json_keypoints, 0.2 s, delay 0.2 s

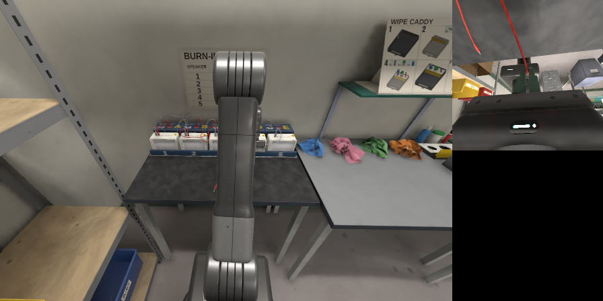R 444 -69 118, -54 1 -84, -1 -100 0, 6. Base. Head 3 38. Camera -82 4 623, 79 4 -62, 5 -100 0
{"arm": {"points": [509.3, -70.4, 218.3, 444.1, -56.2, 117.7, 443.8, -82.5, 117.7]}, "base": [0.0, 0.0, 0.000], "head": [0.052, 0.662]}

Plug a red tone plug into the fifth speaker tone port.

{"arm": {"points": [470.6, -120.1, 301.3, 427.8, -118.0, 188.7, 431.7, -138.0, 188.7]}, "base": [0.0, 0.1, 0.000]}
